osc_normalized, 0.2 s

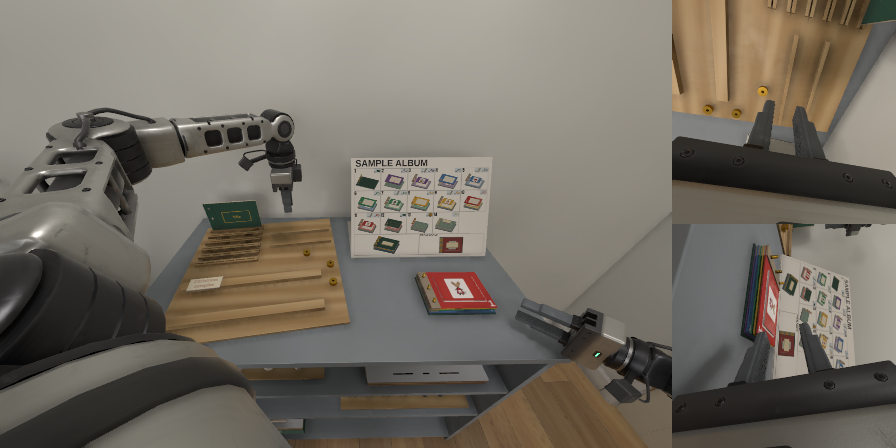R 569 -101 71, 12 98 -15, -14 17 98, 36. L 445 485 173, 1 2 -100, 73 69 2, 23. Base. Camera 108 53 508, 63 49 -60, 62 -79 0

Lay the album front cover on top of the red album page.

[0.000, 0.000, 0.000, 0.000, 0.000, 0.000, 0.34, -0.091, 0.303, 0.048, -0.001, 0.002, 0.020, 0.58, 0.000, 0.000, 0.000]
